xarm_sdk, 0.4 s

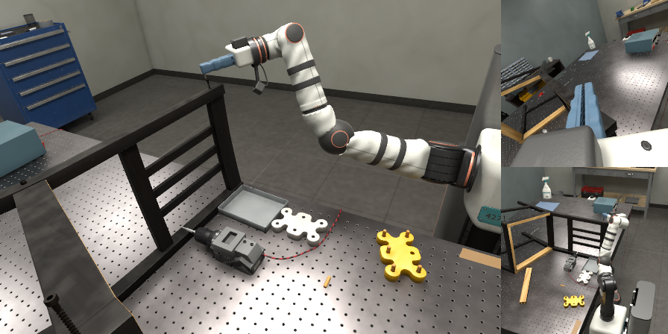R 254 -707 380, 73 -68 -13, -69 -71 -13, 3. Camera 876 -182 627, -68 -47 -56, -51 86 -10
arm.set_servo_cartesian([253.7, -707.1, 379.5, -134.8, -79.2, -88.7])
arm.set_gripper_position(25)

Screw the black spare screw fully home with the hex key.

arm.set_servo_cartesian([250.2, -706.2, 380.8, -87.5, -81.2, -118.6])
arm.set_gripper_position(0)
